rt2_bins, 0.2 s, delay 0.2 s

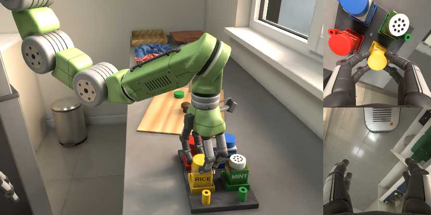R 383 -69 137, 0 0 -100, 0 100 0, 126, tips 18 -74 147, 18 74 147, -18 74 147, -18 -74 147. L 524 385 98, 0 0 -100, 99 -16 0, 31, tips 19 24 147, 18 -23 147, -18 -23 147, -18 23 147. Base. Camera 870 -15 508, -69 56 -46, 64 77 -2

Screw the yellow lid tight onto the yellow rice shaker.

0 128 128 128 128 128 128 0 128 128 128 128 128 128 128 128 128 128 128 128 128 128 128 128 129 207 172 128 131 128 128 127 128 128 125 128 128 131 128 128 128 128
